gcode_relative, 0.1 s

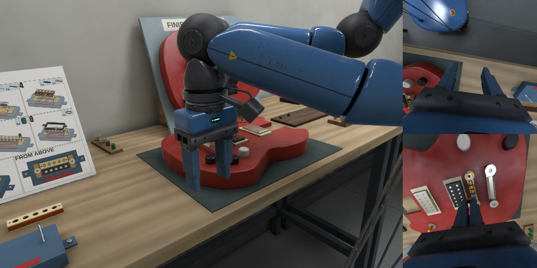R 499 78 102, 0 0 -100, 23 97 0, 9. L 319 310 100, 0 0 -100, 17 99 0, 55. Base. Camera 13 624 340, 67 -66 -35, -71 -70 -5

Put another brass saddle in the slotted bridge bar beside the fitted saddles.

T1 G91 G1 X0.1 Y2.9 Z-0.8 A-0.4 B-0.1 C0.6 S5.7
